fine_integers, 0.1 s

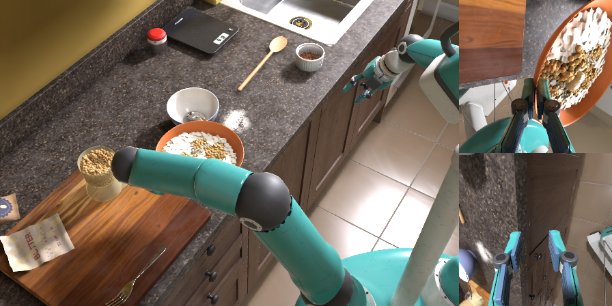R 646 -69 996, 33 39 -86, -55 -66 -51, 34. L 359 465 1079, 42 -35 -84, 64 -54 54, 3. Camera -437 475 2088, 64 -11 -76, -18 -98 -2
64564,-6928,99589,-24671,9014,-2471,3401,35879,46532,107857,23592,10952,3249,269

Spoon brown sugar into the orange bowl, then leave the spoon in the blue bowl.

64551,-6933,99597,-24673,9018,-2477,3400,33396,50441,106535,23519,10943,3262,31
